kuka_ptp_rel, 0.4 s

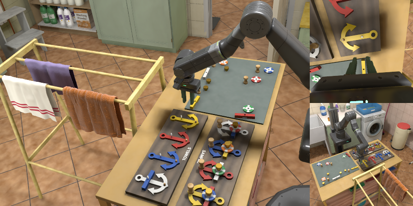R joints -6 56 65 0 58 -81, 676 -2 90, 0 0 -100, 100 -6 0, 27. Torso joints 537. Base. Camera 199 1127 1109, 39 -67 -64, -90 -41 -12

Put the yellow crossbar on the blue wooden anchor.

PTP_REL {A1 6.34, A2 2.15, A3 -0.36, A4 -0.38, A5 -1.75, A6 -5.39}
